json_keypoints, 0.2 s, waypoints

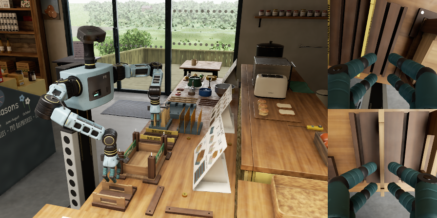R 463 -339 874, 0 0 -100, 25 -97 0, 15, tips 19 -16 131, 19 16 131, -19 16 131, -19 -16 131. L 382 204 946, 1 -1 -100, 49 -87 1, 16, tips 19 16 131, 19 -16 131, -19 -16 131, -19 16 131. Base. Camera 1259 -1248 1676, -46 82 -35, 87 49 0
{"right": {"points": [463.1, -338.9, 994.3, 458.8, -321.7, 874.3, 467.8, -356.0, 874.3], "thumb": [18.9, -15.7, 130.9], "index": [18.6, 16.0, 130.9], "middle": [-18.6, 16.1, 130.9], "ring": [-18.6, -15.9, 131.0]}, "left": {"points": [380.9, 205.0, 1065.5, 390.9, 188.8, 945.7, 373.3, 220.0, 945.3], "thumb": [18.7, 16.0, 130.8], "index": [18.6, -16.0, 131.3], "middle": [-18.6, -15.9, 131.1], "ring": [-18.6, 15.9, 130.5]}, "base": [0.0, 0.0, 0.000]}

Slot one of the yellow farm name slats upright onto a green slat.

{"right": {"points": [463.1, -338.7, 994.3, 458.8, -321.5, 874.3, 467.8, -355.9, 874.3], "thumb": [18.9, -15.9, 131.0], "index": [18.6, 15.6, 130.8], "middle": [-18.6, 15.6, 130.8], "ring": [-18.6, -15.5, 131.2]}, "left": {"points": [355.8, 241.4, 1018.1, 361.3, 224.7, 898.1, 350.6, 258.9, 898.2], "thumb": [18.7, 15.7, 130.9], "index": [18.6, -15.9, 131.3], "ring": [-18.6, 15.8, 130.5]}, "base": [0.1, 0.1, 0.000]}
